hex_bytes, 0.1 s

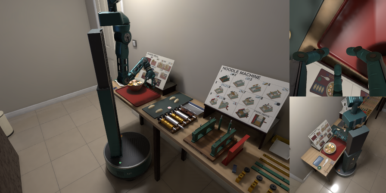R 29 713 1429, 5 100 1, -69 3 72, 46, tips 0 -31 152, 27 16 152, -27 16 153. Base. Camera 836, -2 50 87, 100 5 0

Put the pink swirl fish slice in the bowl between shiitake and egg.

8136D8830800812946B06800800800800800800800800800800800800
